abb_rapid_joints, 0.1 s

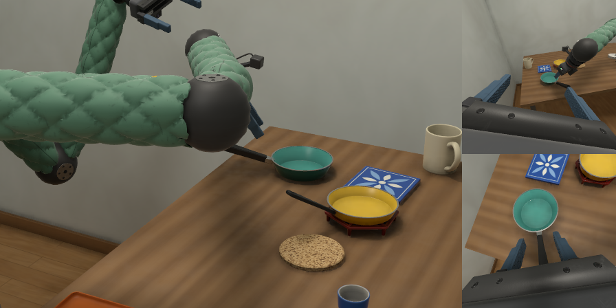R joints 91 25 -95 109 -123 90 99, 786 27 110, 53 -14 -84, -25 -97 0, 56. L joints 27 19 20 130 73 -91 145, 673 324 298, 67 -71 -23, -74 -59 -32, 110. Torso joints 576. Camera 365 -1482 729, 21 89 -40, 97 -23 0
T_ROB_R: MoveAbsJ [91.2,25.0,-95.1,108.7,-123.5,90.4,99.4], vmax, fine, tool0;
T_ROB_R: g_MoveTo 55.6;
T_ROB_L: MoveAbsJ [27.2,19.4,20.2,130.1,72.6,-91.4,145.4], vmax, fine, tool0;
T_ROB_L: g_MoveTo 110.0;
Set_torso [575.8];

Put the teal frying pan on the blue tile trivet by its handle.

T_ROB_R: MoveAbsJ [90.5,24.2,-95.5,108.1,-124.3,90.6,100.4], vmax, fine, tool0;
T_ROB_L: MoveAbsJ [27.2,19.4,20.2,130.2,72.6,-91.4,145.4], vmax, fine, tool0;
